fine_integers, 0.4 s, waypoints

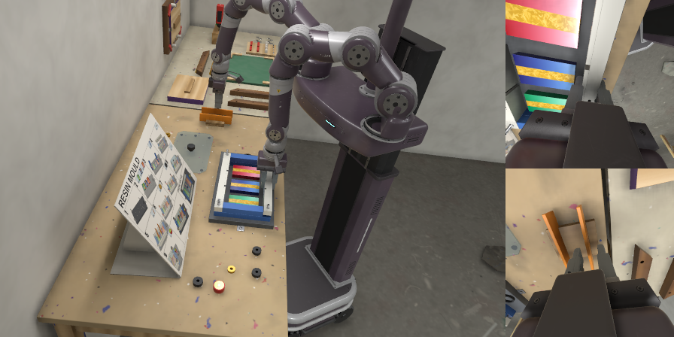R 241 -556 70, -1 0 -100, -49 -87 1, 28. L 278 -16 55, 0 1 -100, -87 49 1, 25. Base. Camera 861 824 922, -41 -67 -62, -89 44 11
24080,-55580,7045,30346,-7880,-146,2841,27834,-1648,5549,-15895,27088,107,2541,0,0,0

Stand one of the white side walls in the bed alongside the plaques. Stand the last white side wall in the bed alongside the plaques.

24078,-55575,7046,30348,-7880,-145,2841,27897,-1674,4795,-15904,27081,98,1523,0,-9,2
